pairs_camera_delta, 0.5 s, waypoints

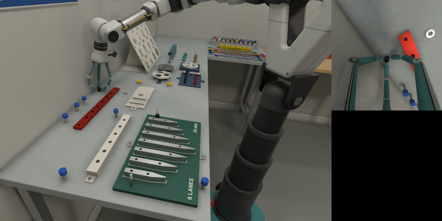R -344 -118 983, -23 81 54, 31 59 -74, 30, tips 0 -21 199, 19 10 199, -19 10 199. Base. Camera 473, 7 -84 -54

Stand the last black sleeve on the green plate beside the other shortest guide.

position x=+0 y=+4 z=+3 rotation rx=+0.0 ry=+0.0 rz=+0.1 grip=-2 thumb thumb_x=+0 thumb_y=+2 thumb_z=+0 index index_x=-2 index_y=-1 index_z=+0 middle middle_x=+2 middle_y=-1 middle_z=+0 | base forward=+0 left=+0 turn_left=+0.0
